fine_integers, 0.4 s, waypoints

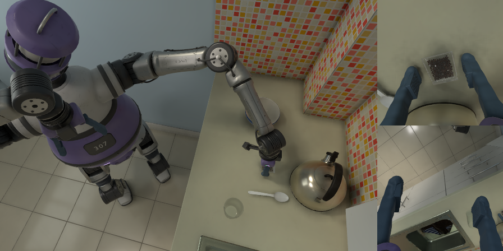R 308 13 400, 0 0 -100, 0 100 0, 100. L 560 534 26, 9 10 -99, -74 67 0, 61. Camera 703 144 952, -44 21 -87, 51 86 -6
30807,1253,39951,-6,31409,13,10000,56015,53395,2644,-12251,27557,894,6103

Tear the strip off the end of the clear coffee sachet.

30802,1237,39952,-6,31412,14,10000,56008,53377,2539,-12243,27538,884,5803
